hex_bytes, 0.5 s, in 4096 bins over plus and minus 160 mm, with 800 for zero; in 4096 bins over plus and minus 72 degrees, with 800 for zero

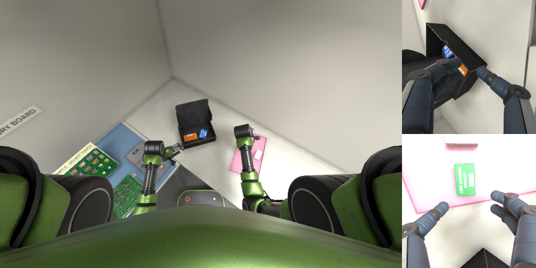R 278 838 363, 16 98 -11, -46 -2 -89, 63, tips 0 -40 145, 12 40 147, -12 41 147. L -131 818 302, 56 71 44, -56 71 -43, 22, tips 0 20 145, 12 -19 147, -12 -20 147. Base. Head 0 63. Camera 938, 0 89 45, 100 0 0

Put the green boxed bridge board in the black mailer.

8437EB81080A7FC8077E38008008008008008008008008008047FD802800800800D17800800800800800800800800800800800800800800
